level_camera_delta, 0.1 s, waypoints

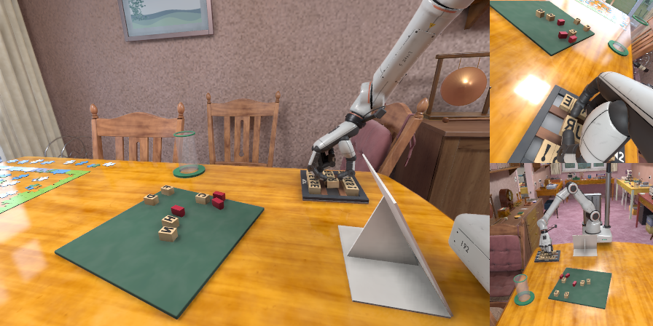R 271 337 712, 6 98 -21, -98 9 18, 16, tips 24 40 155, 24 90 157, 9 64 89, -14 61 80, -31 59 72. Base. Camera 376, -1 35 94, 100 4 0

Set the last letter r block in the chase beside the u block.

R500500500500501500484t501515494i502487494m500499501r500500500l501499501 B501500500
